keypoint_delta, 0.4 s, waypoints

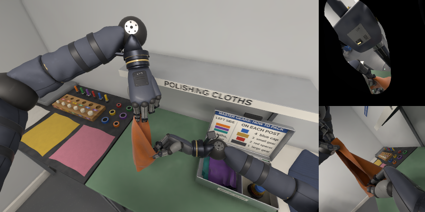R -15 466 249, -85 16 -50, -51 0 86, 0, tips 14 41 125, 21 49 125, 6 50 126, -10 41 57, -21 40 52. L -54 300 275, 0 100 0, -27 0 96, 0, tips 14 -42 126, 24 -49 125, 7 -49 126, -10 -43 56, -22 -41 51. Head 0 43. Camera 721, 0 68 73, 100 0 0

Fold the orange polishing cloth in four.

R500500501503500495498500503t504532485i498485493m498484490r500502499l500501499 L499500501498500503503500495t504466484i495514493m498516491r499500500l501501501
